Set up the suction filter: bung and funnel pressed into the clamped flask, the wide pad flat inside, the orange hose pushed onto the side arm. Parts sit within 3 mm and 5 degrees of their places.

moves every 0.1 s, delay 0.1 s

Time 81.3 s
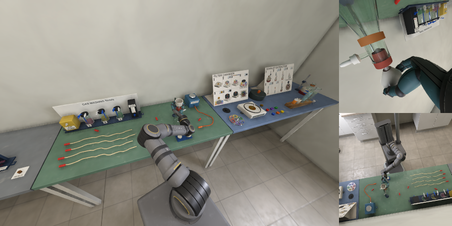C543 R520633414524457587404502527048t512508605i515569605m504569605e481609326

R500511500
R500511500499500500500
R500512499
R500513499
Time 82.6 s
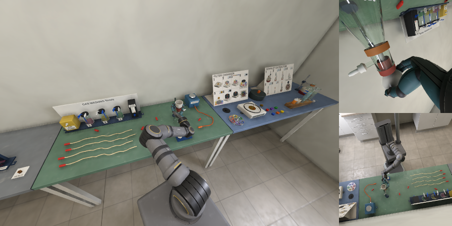C543 R520636415524457587404501527049t509508604i516569605m502570605e481611327

R501497500499500499500t503513499i501491499m501495499
R500496500t501512499i501492499
R501495500t500510499i501493499m500496499
Ri500494500m500496500
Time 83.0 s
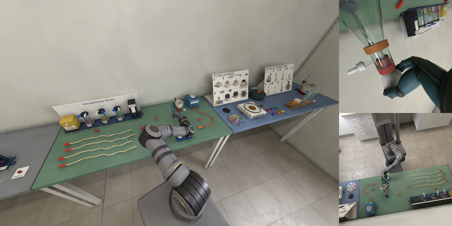C543 R520635415524458587404502527050t511507604i518570605m504570605e481610326

Rt499509500
Rt498508500
Ri500494500m500496500
hold
Rt498506500i500496500m500497500
Rt499502500i500499500m500499500
R500498500t500499500i499500500m500501500
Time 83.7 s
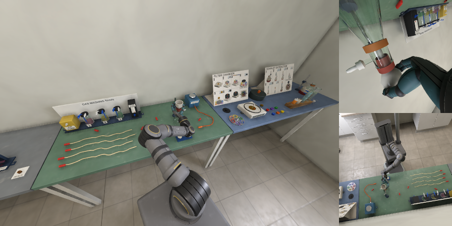C543 R520635415524458587404502527052t513507604i519571605m504571606e481610326

Rt500499500i499501500
Rt500498500i499502500m500502500
Rt499497500i500503500m500503500
Rt500494500i500506500m500506500
Rt500490500i500510500m499511500
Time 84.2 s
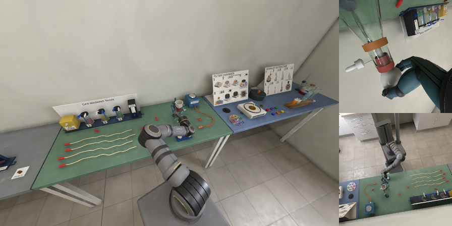C543 R520634415524457587404502527058t512504604i518574606m504574606e481609326

Rt500487499i500511500m499514500
Ri500511499m499511500
hold
Rm500502499
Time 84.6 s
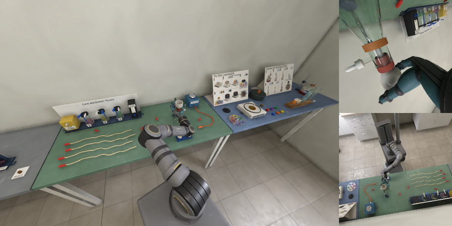C543 R520634415524458587404502527081t512491604i518588605m503588606e481609326

hold
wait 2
R500500499
R499500497
R498500491
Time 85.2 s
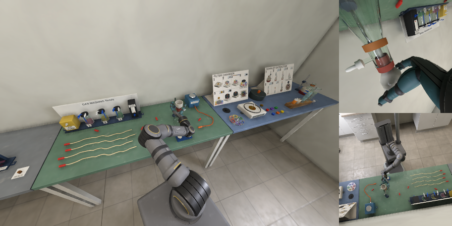C543 R520634415524458587404502527081t512490603i518587605m503589605e481609326

R496500484
R494501473497500501500
R493503465493501504500
R497508466484501508500
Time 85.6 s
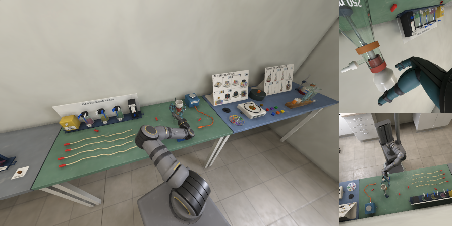C543 R518635405525461589404502527081t512490603i518587605m503589605e476606322

R503512474475502512500
R508514482469502514500
R510514487467502515500
R512514488466502515500e504473489
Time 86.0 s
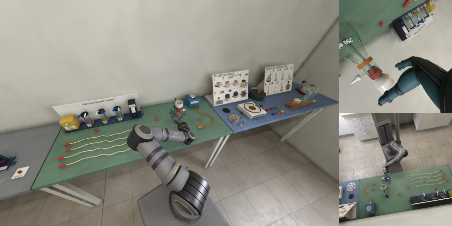C543 R520641398530499595405496530081t512490603i518587605m503589605e474595315

R513513489466502515500e507475492
R514512489466501514500e511477496
R514511489466501514500e515479501
R516511489466501514500e518483506
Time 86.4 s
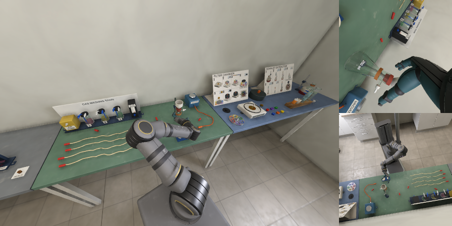C543 R525647393528544585406492534081t512490603i518587605m503589605e478586314

R517510489465501513500e520487510
R518510489465500513500e523493516
R518509489465500512500e525498520
R519509489465500512500e527503523
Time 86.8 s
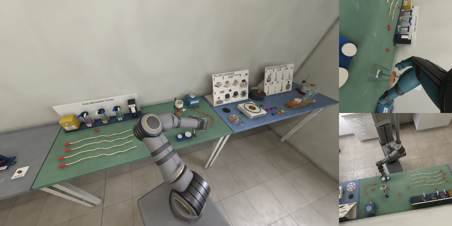C543 R530651389519576562408492538081t512490603i518587605m503589605e483583317

R520510488464501512500e529508526
R521510488464501512500e532514528
R521513489466501511500
R516523491473501508500
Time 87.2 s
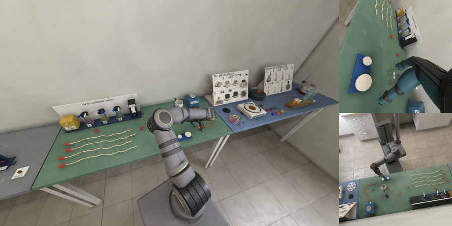C543 R538656382504599516409497541081t512490603i518587605m503589605e497587329

R511532494482500505500
R505531497491500503500
R502523499
R500512500
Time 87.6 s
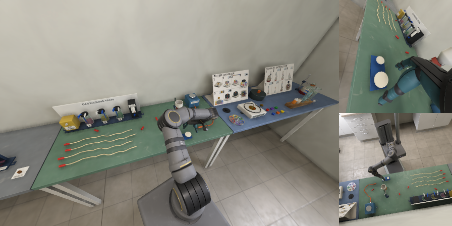C543 R541667380499600500409500542081t512490603i518587605m503589605e503594334

hold
hold
hold
hold
R496504499t500505501i500494500m500494500
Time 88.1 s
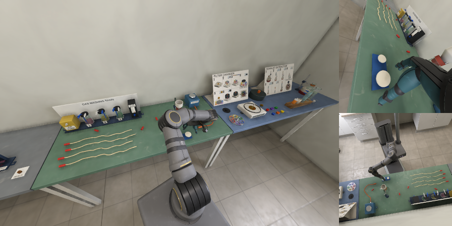C543 R541668380499600500409499542081t512490603i518587605m503589605e503595334

R493508497500500499500t500510501i500489500m500488500
R492515496t500508501i500493500m500489500
R494518497t500505500i500496500m500495500
R496519499t500502500
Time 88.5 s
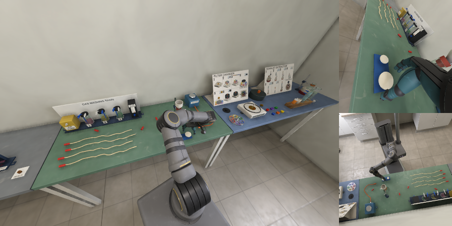C543 R538673379500600500409500542066t513499605i518578605m503578605e502596334

R498515500t500505500i500495500m500498500
R500509500t500502500i500499500
Rt500506500i500497500m500497500
Rt500500499i500501500m500499500
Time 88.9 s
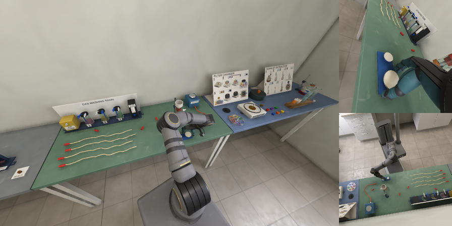C543 R538677379500600500409500542060t513503605i518575605m503576605e502598335

Rt500499500
Rt500498500i500502500m500501500
Rt500504500i500497500m500497500
Ri500495500m500495500
Rt500505500m500495500
Rt500505500i500495500m500495500
Rt500505500i500495500m500495500
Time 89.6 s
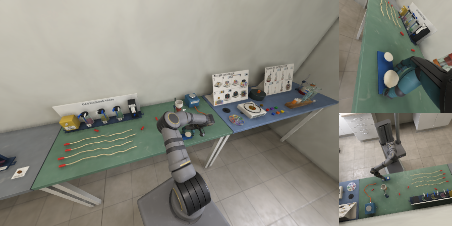C543 R538677379500600500409500542051t513507604i518571605m504571605e502598335

Rt500505500i500495500m500495500
Rt500504500i500495500m500495500
Rt500499500i500500499m500495500
Rt500504500i500498500m500499500
Rt500509500i500496500
